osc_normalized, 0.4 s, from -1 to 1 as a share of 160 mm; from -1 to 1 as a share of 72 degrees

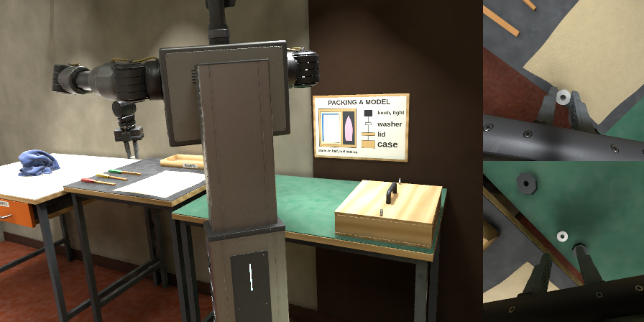R 590 -63 89, -1 0 -100, -93 -36 1, 40. L 572 329 195, 14 -3 -99, -27 -96 0, 21. Base. Camera -1151 186 535, 96 -18 -23, -20 -98 -7

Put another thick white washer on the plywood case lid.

[0.010, -0.031, -0.259, 0.000, 0.000, 0.000, 0.28, 0.000, 0.000, 0.000, 0.000, 0.000, 0.000, 1.00, 0.000, 0.000, 0.000]
